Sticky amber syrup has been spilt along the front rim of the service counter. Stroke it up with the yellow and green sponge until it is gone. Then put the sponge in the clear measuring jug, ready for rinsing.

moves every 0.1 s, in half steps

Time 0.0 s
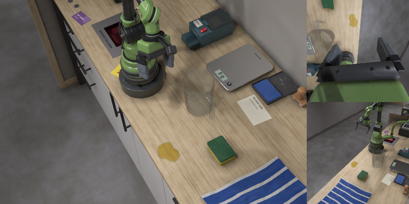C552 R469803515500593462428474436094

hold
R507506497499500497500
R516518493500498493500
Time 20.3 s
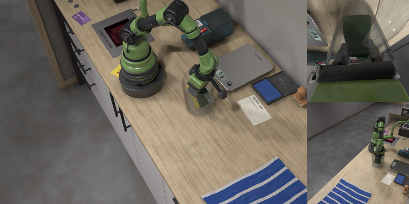C552 R500865546477595520435500424052

hold
hold
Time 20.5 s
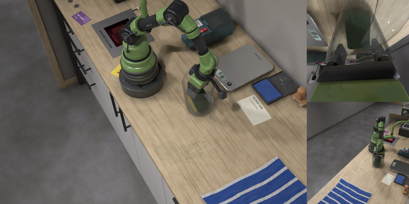C552 R500865546477595520435500424068

R500492500
R500480500
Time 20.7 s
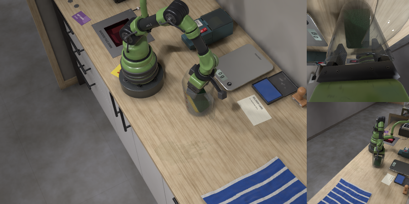C552 R500865546477595520435500424068

R500458500
R502432501
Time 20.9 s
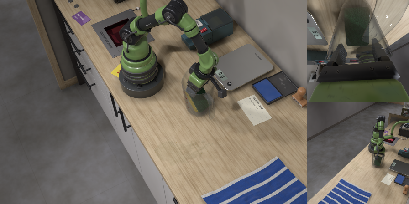C552 R500862546477595520435500424068

R503408499498500496500
R508396495494500491500
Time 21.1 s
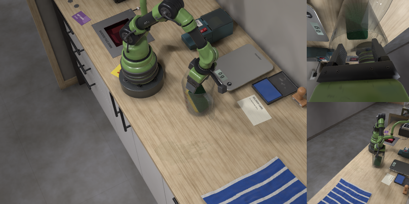C552 R500855546477595520435500424068

R514392490488500485500
R525398483483500482500
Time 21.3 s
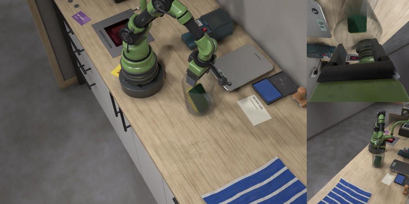C552 R501846545481597517435500424068

R530412479483500482500
R529436480488500485500
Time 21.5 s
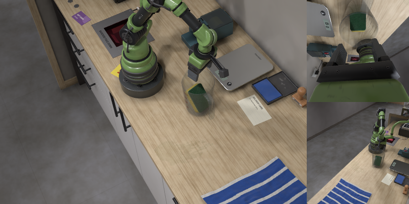C552 R503838544486598512435500424068

R520460487
R511480493498500496500
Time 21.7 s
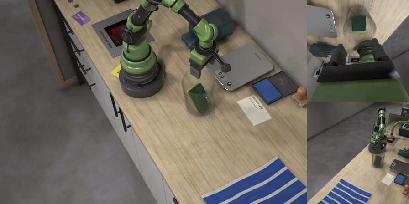C552 R505834542490599509435500424068

R504492498
hold
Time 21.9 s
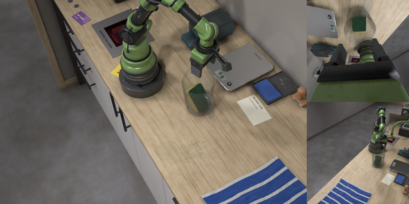C552 R506833542490599509435500424068

hold
hold
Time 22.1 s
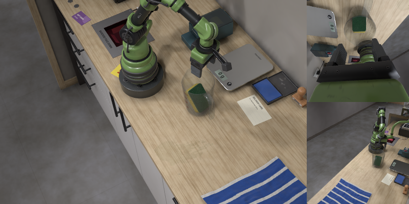C552 R506833542490599509435500424068

hold
hold
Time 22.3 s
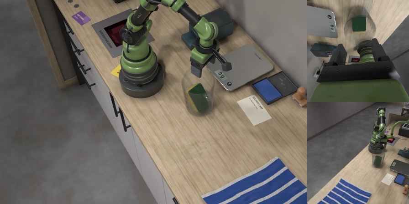C552 R506833542490599509435500424068

hold
hold
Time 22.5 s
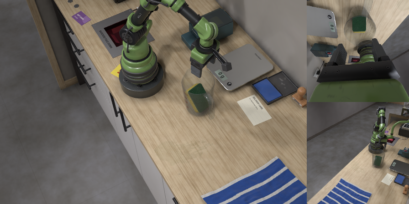C552 R506833542490599509435500424068

hold
hold
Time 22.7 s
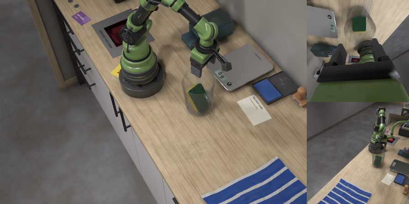C552 R506833542490599509435500424068

hold
hold
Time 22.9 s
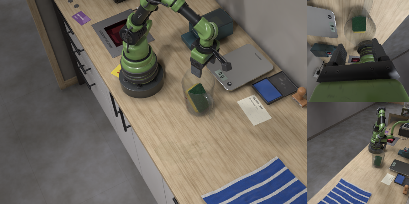C552 R506833542490599509435500424068

hold
hold
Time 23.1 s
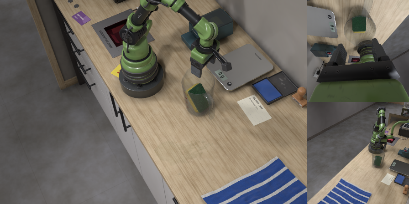C552 R506833542490599509435500424068

hold
hold
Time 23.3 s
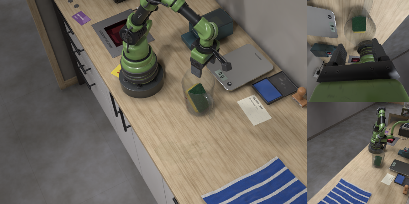C552 R506833542490599509435500424068

done
